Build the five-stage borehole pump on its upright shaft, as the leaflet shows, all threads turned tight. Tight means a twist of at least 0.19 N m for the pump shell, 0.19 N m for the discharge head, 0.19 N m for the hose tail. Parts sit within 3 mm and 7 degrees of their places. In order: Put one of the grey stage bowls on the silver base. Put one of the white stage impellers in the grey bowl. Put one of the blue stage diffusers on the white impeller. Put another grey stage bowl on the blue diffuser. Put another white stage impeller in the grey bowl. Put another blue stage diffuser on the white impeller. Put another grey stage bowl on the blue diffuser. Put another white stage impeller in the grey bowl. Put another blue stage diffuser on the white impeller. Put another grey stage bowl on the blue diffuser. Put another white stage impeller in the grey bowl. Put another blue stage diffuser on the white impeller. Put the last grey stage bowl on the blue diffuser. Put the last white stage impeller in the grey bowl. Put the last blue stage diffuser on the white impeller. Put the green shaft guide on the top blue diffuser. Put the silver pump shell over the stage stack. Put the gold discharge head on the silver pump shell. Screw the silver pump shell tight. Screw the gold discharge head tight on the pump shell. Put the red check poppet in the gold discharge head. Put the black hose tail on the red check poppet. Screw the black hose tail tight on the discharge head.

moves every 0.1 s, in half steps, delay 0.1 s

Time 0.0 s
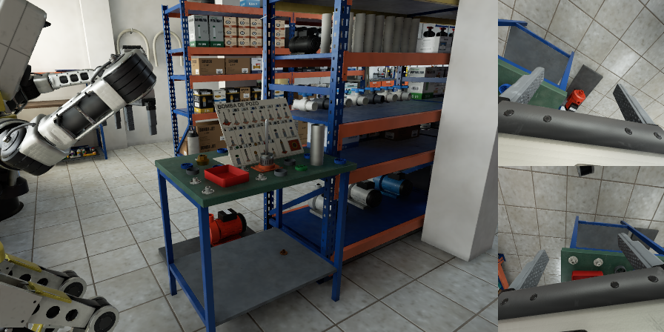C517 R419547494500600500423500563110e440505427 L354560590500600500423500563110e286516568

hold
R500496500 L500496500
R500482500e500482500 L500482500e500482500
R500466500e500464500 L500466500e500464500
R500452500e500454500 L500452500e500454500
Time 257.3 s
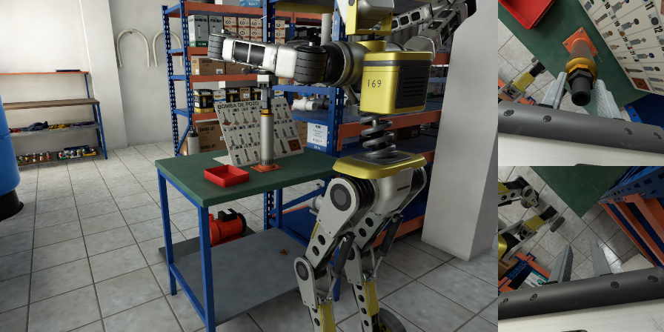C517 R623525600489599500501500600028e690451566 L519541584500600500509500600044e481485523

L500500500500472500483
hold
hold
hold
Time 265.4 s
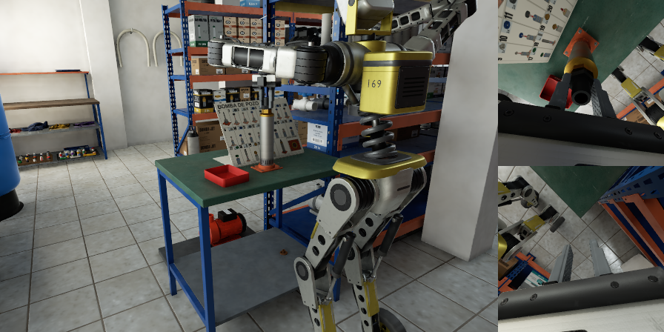C517 R623525600489599500501500600028e690451566 L519541584500600500567500425032e481490524

L503500501501620502500
L503500501500620500500
L503500501500620500500
L503500501502620499500
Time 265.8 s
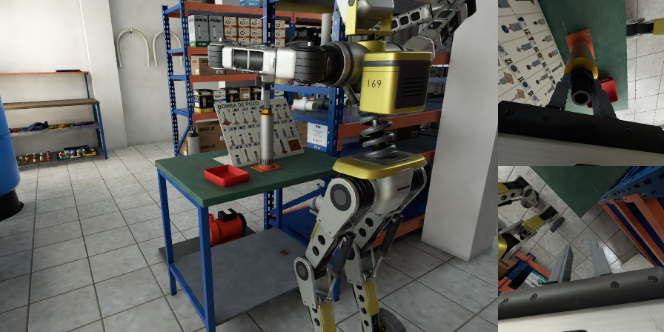C517 R623525600489599500501500600028e690451566 L519542584500600500486499401032e481492524

L503500501502620499500e499500498
L502500499500618500500
L502500499500618500500
L502500499500620500500
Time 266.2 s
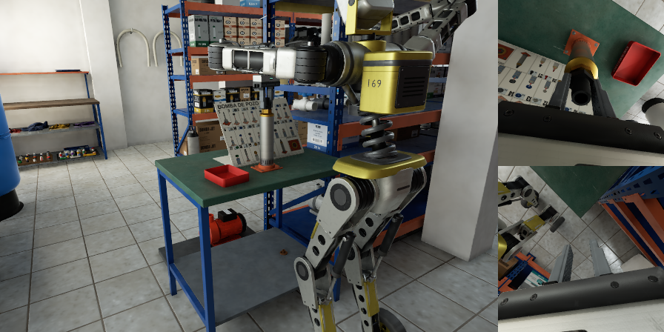C517 R623525600489599500501500600028e690451566 L519542585500600500415500447032e481493524

L502500499500620500500
L502500499500620500500
L502500499500594500500
L502500499500548500500
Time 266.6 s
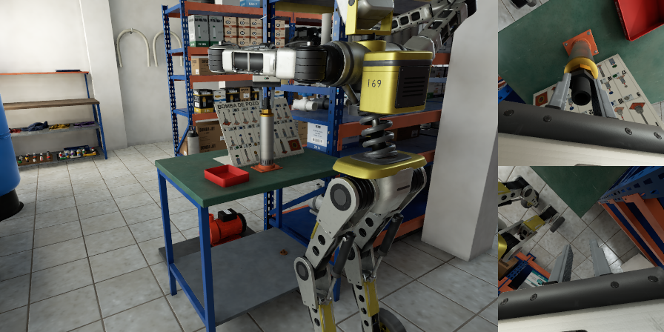C517 R623525600489599500501500600028e690451566 L519542585500600500405500530032e481495524

hold
hold
L501500497500500500512
hold
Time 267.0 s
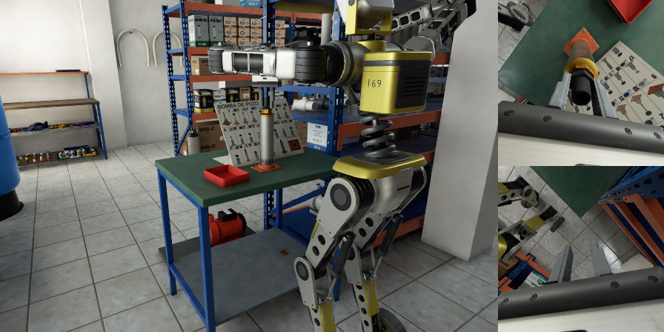C517 R623525600489599500501500600028e690451566 L519542585500600500409500541032e481495524

hold
L498500501
L498500501500490500500
L500500500500452500500
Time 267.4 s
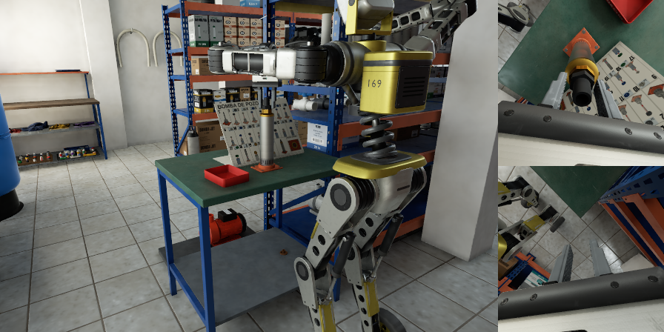C517 R623525600489599500501500600028e690451566 L519542584500600500409500541044e480495524

L500500500500412500500
L500500500500390500500e500492500
Re501502502 L500500500502386499500
L500500500502386499500
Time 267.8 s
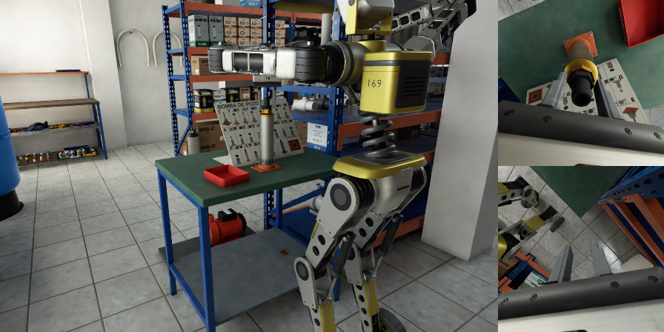C517 R623524600489599500501500600028e690451566 L519541584500600500402500478044e480494524

L500500500499386498500e501490497
L498498501500386500500
L500500500500386500500
L500500500500386500500
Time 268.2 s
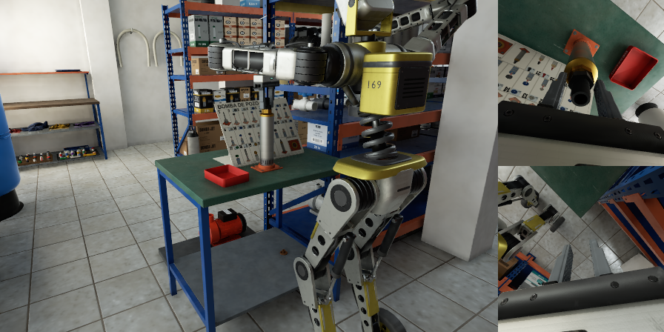C517 R623525600489599500501500600028e690452566 L519542584500600500451500413044e481492524

L500500500500386500500
L501500502500386500500
L500500500500386500500
L500500500500386500500
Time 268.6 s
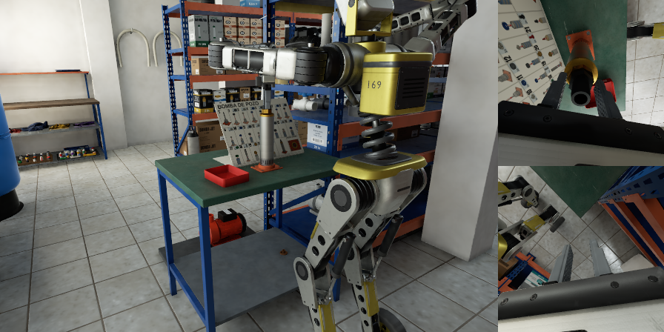C517 R623525600489599500501500600028e690452566 L519542585500600500532500405044e481491524

L500500500502386499500
L500500500502386499500e499486496
L500500500500384500500
L500498500500384500500
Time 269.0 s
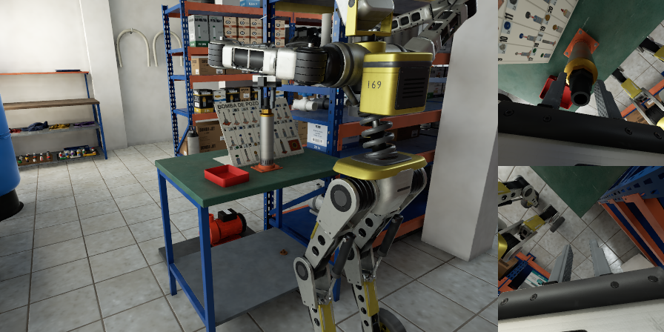C517 R623524600489599500501500600028e690452566 L519542584500600500592500460044e481489523

L500500500499386498500
L500500500500386500500
L500500500500394500500
L502500499500432500500
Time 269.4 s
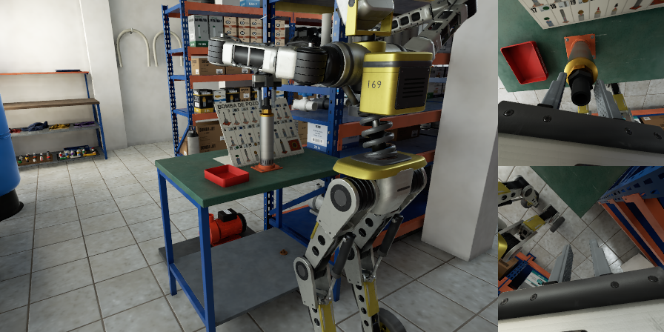C517 R623525600489599500501500600028e690452566 L519542584500600500591500541044e481488523

L500500500500474500483
hold
hold
hold
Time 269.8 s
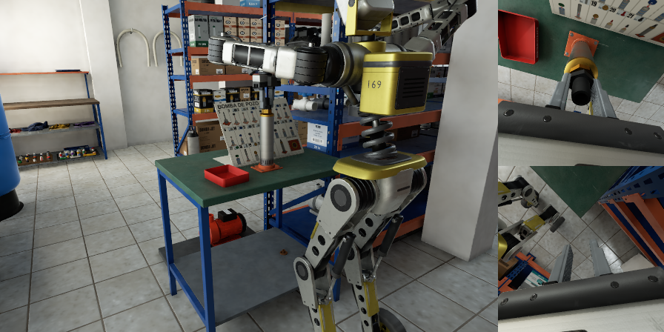C517 R623525600489599500501500600028e690452566 L519542584500600500581500559032e481488523

L500500500500508500500
L500500500500546500500
L500500500500586500500
L500500500500606500500
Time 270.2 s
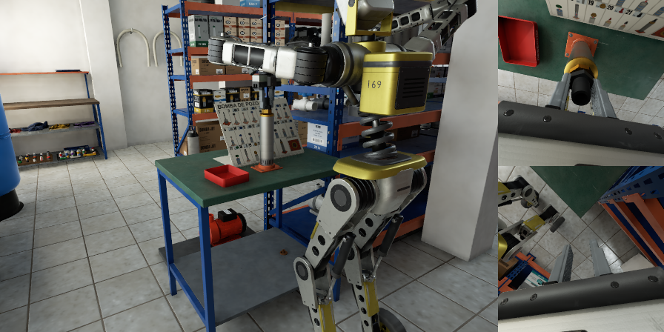C517 R623525600489599500501500600028e690452566 L519542584500600500592500540032e481489523

L501500502500610500500e499500498
L501500502500610500500
L501500502500610500500
L501500502500612500500
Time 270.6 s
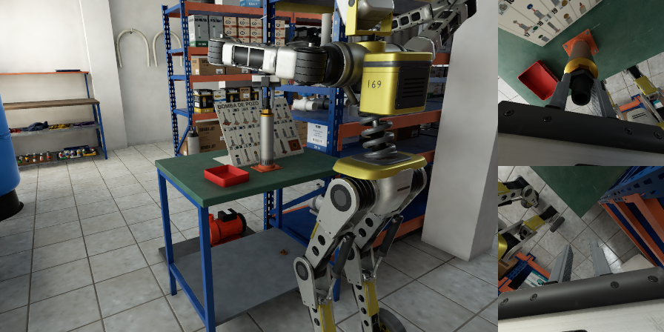C517 R623525600489599500501500600028e690452566 L519542584500600500592500462032e481490524

L501500502500612500500
L503500501500610500500
L503500501500610500500
L503500501500612500500
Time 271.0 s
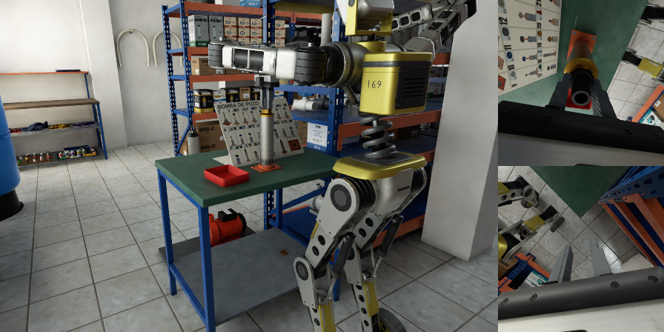C517 R623525600489599500501500600028e690452566 L519542584500600500536500407032e481492524

L503500501500612500500e499500498
L503500501500610500500
L502500499500610500500
L502500499500612500500
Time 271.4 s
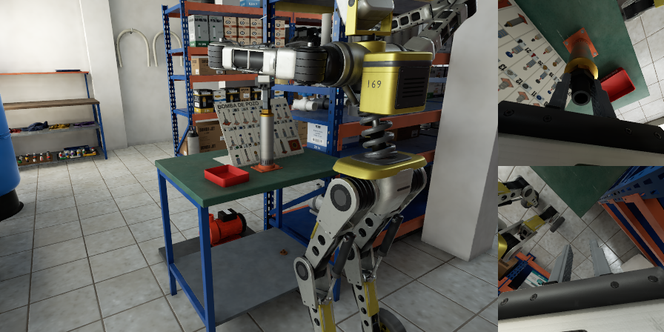C517 R623525600489599500501500600028e690452566 L519542584500600500457500409032e481492524

L502500499500608500500
L502500499500588500500
L502500499500566500500
L503500498500540500500
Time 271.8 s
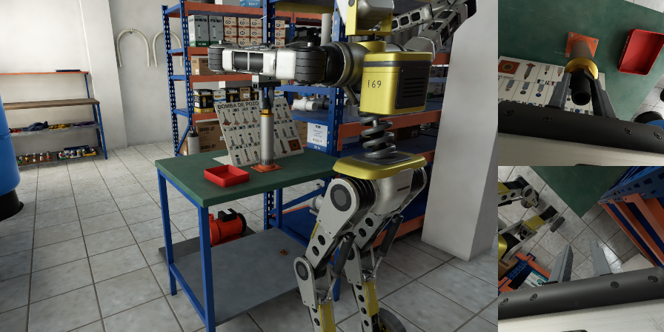C517 R623525600489599500501500600028e690452566 L519542585500600500410500456034e480494524

hold
L502500496499508498500
hold
hold
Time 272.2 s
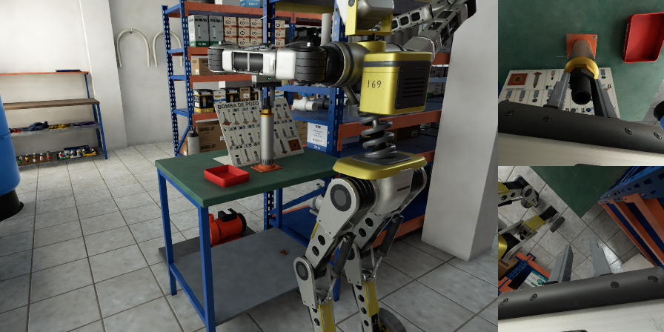C517 R623525600489599500501500600028e690452566 L519542585500600500406500466035e480494524

L502500496500504500515
hold
hold
hold
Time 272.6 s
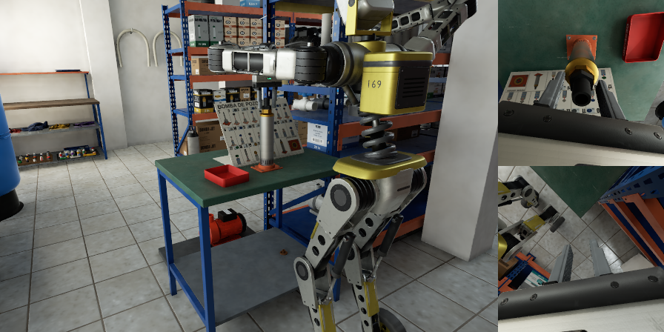C517 R623525600489599500501500600028e690452566 L519542584500600501405500467050e480494524

hold
hold
L500498500500498500500
L500484500500488500500
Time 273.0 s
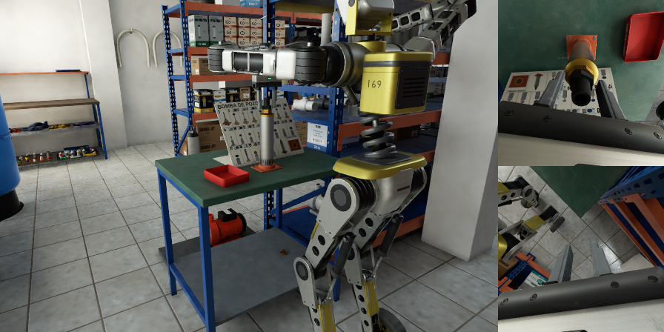C517 R623525600489599500501500600028e690452566 L519542584500600500405500467050e480494524

L500466500500472500500
L500442500500452500500
L498426494499442498518
L484438460499452498500e485464464
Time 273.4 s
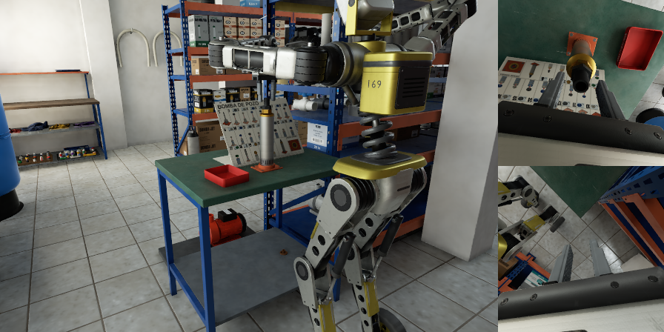C517 R623525600489599500501500600028e690452566 L519530584500600500420500440052e481488524

L465462422500468500500
L453482394500480500500
L450492386500490500500
L451496388498494501500
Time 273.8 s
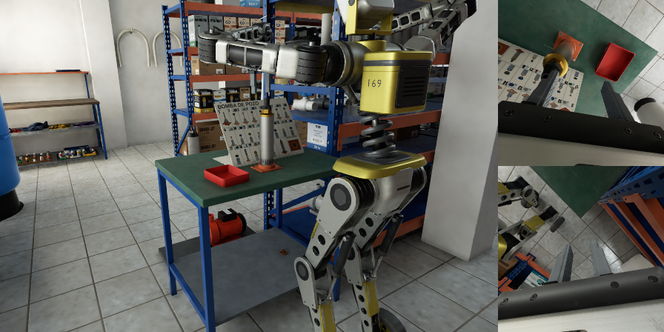C517 R623525600489599500501500600028e690451566 L510525564500600501432501427068e473487505

L454496395497494499500
L465498417
L477498446500498500500
L489500474
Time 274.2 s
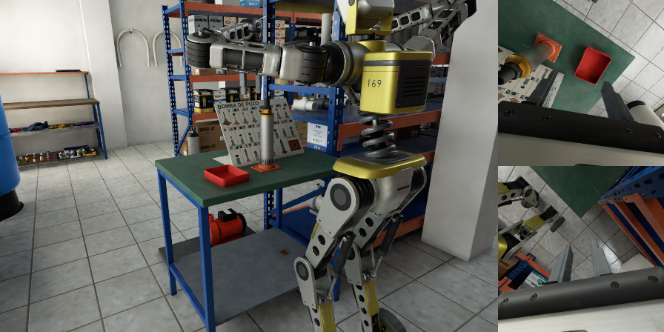C517 R623525600489599500501500600028e690451566 L503524547500600501434501425068e470490486

L496500491
hold
hold
hold
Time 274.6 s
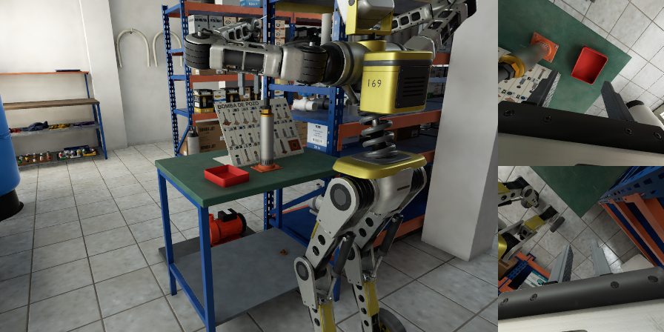C517 R623525600489599500501500600028e690451566 L502524545500600501434500425068e470490484

hold
hold
hold
hold
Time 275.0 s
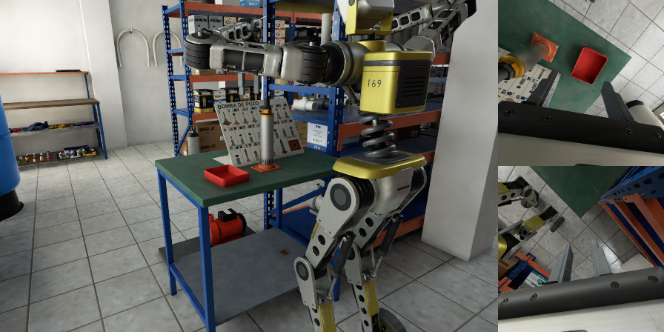C517 R623525600489599500501500600028e690451566 L502524545500600500434500425068e470490484

hold
hold
hold
hold
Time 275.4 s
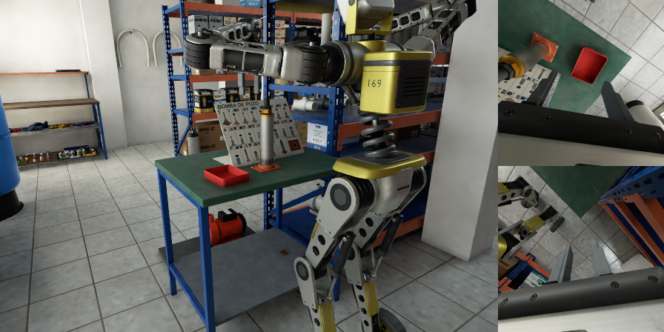C517 R623525600489599500501500600028e690451566 L502524545500600500434500425068e470490484

done
